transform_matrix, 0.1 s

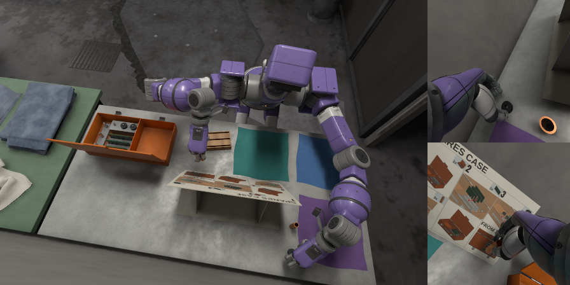R 429 -265 183, 0 0 -100, 100 -5 0, 11, tips 15 32 124, 23 58 125, 6 59 126, -10 43 56. L 720 112 49, 0 0 -100, -73 69 0, 42, tips 15 -18 124, 24 -75 125, 6 -75 125, -10 -40 66. Base. Camera 776 -186 955, -46 -5 -89, -12 99 1
right matrix: 0.050 0.999 -0.002 0.429 0.999 -0.050 0.001 -0.265 0.001 -0.002 -1.000 0.183; gripper: 0.011; thumb: 0.015 0.032 0.124; index: 0.023 0.058 0.125; middle: 0.006 0.059 0.126; ring: -0.010 0.043 0.056
left matrix: -0.688 -0.726 0.001 0.720 -0.726 0.688 0.000 0.112 0.000 -0.001 -1.000 0.049; gripper: 0.042; thumb: 0.015 -0.018 0.124; index: 0.024 -0.075 0.125; middle: 0.006 -0.075 0.125; ring: -0.010 -0.040 0.066
base: 0.000 0.000 0.000

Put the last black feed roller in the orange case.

right matrix: 0.050 0.999 -0.002 0.429 0.999 -0.050 0.001 -0.265 0.001 -0.003 -1.000 0.183; gripper: 0.000; thumb: 0.015 0.044 0.121; index: 0.023 0.055 0.124; middle: 0.005 0.050 0.121
left matrix: -0.688 -0.726 0.001 0.720 -0.726 0.688 -0.001 0.112 0.000 -0.002 -1.000 0.048
